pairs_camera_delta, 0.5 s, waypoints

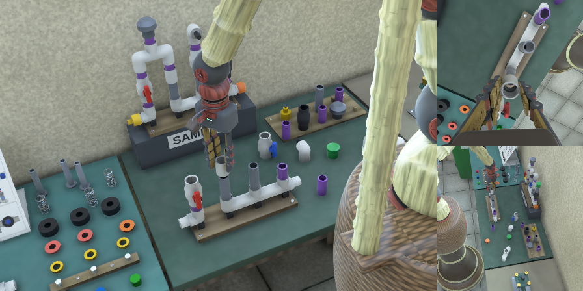R 8 40 1298, 8 76 64, 79 34 -51, 32. Base. Camera 1087, -9 -76 -65

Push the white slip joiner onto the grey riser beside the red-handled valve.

position x=+3 y=+14 z=+11 grip=-31 | base forward=+0 left=+0 turn_left=+0.0
